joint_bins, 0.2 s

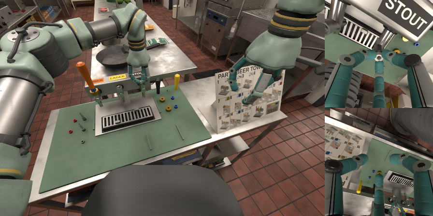R joints 131 49 -102 118 -97 117 108, 376 -230 1145, 0 0 -100, -17 99 0, 45, tips 0 -31 146, 26 16 146, -26 15 146. L joints 101 15 -96 65 -116 112 0, 604 96 1017, 0 1 -100, 98 -21 0, 12, tips 0 14 146, 12 -7 146, -12 -6 146. Torso joints 350. Base. Head 0 48. Camera 105 -1 1383, 67 0 -75, 0 -100 0

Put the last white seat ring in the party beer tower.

128 128 128 128 128 128 128 80 128 128 128 128 128 128 128 128 128 128 128 128 128 128 128 128 23 128 131 129 132 126 129 124 126 129 128 128 128 128 128 128
